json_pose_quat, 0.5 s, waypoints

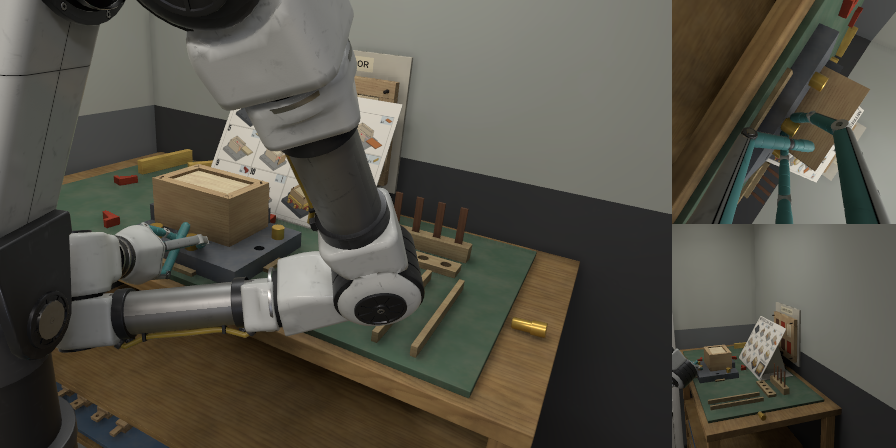R 446 8 48, 93 -8 -35, 35 -6 94, 38, tips 0 41 169, 15 9 202, -15 9 201. Base. Camera -326 -340 456, 92 11 -39, 15 -99 8
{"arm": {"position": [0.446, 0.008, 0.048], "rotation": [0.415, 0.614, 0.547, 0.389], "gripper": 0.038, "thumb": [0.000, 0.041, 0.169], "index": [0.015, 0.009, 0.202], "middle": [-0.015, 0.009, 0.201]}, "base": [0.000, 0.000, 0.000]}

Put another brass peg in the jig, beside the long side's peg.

{"arm": {"position": [0.446, 0.008, 0.046], "rotation": [0.414, 0.614, 0.548, 0.389], "gripper": 0.049, "thumb": [0.000, 0.040, 0.169], "index": [0.025, 0.014, 0.202], "middle": [-0.025, 0.015, 0.201]}, "base": [0.000, 0.001, 0.000]}
